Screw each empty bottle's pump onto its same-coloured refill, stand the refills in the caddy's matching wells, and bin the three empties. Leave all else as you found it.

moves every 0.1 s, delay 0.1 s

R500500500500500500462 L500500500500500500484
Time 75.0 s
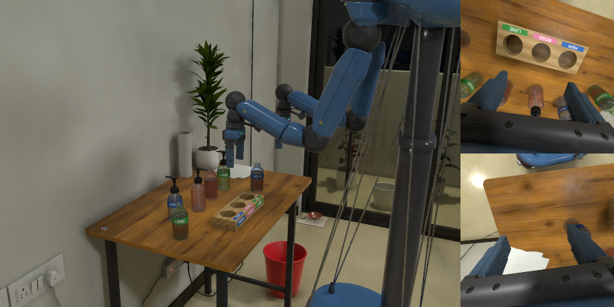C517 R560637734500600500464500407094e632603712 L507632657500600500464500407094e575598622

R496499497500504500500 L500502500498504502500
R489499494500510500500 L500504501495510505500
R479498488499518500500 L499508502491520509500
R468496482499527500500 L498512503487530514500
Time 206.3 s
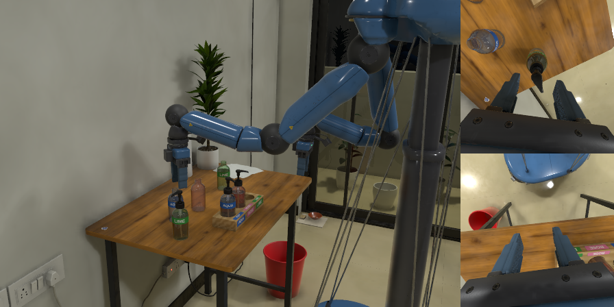C517 R574648675495600500464498407050e654611676 L460634606500600500543500410056e537589587

L499515500
L499526500
L499533500
L500534500
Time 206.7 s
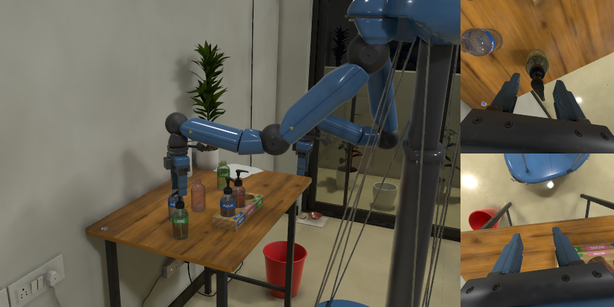C517 R574648675495600500464498407050e654611676 L460645606500600500543500409056e537590587

L500529500
L500520500
L500510500
L500504500
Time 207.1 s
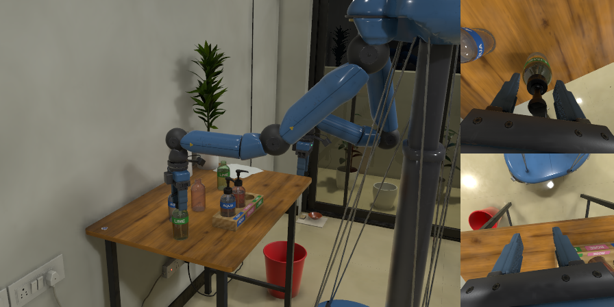C517 R574648675495600500464498407050e654611676 L460655606500600500542500409056e537590587

hold
hold
hold
L500499500500500500460
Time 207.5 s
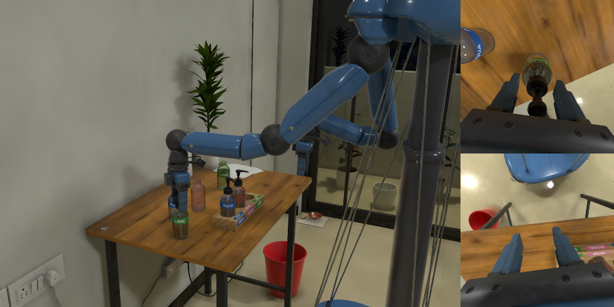C517 R574648675495600500464498407050e654611676 L460655606500600500542500409056e537590587

L500500500500500500460
L500500500500500500460
hold
L500499500500500501460
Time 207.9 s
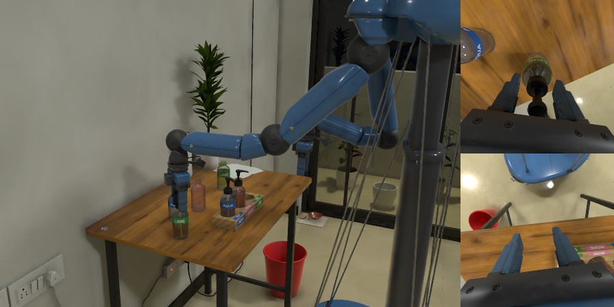C517 R574648675495600500464498407050e654611676 L460655606500600500542500409039e537590587

L500499500500500501461
hold
hold
hold
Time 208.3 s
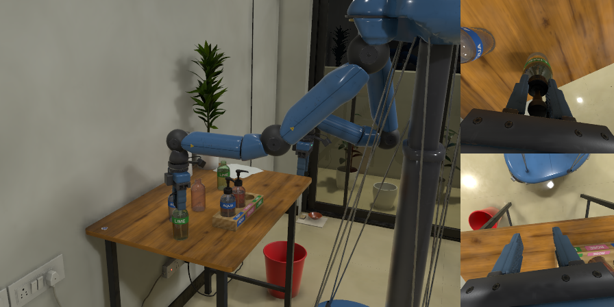C517 R574648675495600500464498407050e654611676 L460655606499600500542500409030e538590587

hold
hold
hold
L501492500
